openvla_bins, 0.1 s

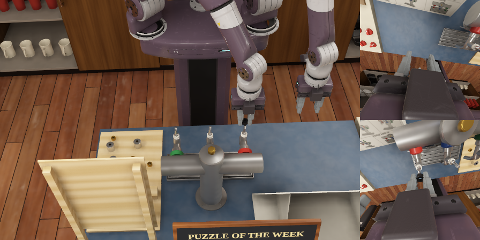R 202 -1 1321, 3 64 77, -100 2 3, 19. L 399 -39 1326, 5 64 77, -100 2 5, 44. Base. Camera 1326, -5 -64 -76

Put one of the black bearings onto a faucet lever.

128 128 128 128 128 128 0 128 128 128 128 128 128 119 128 128 128
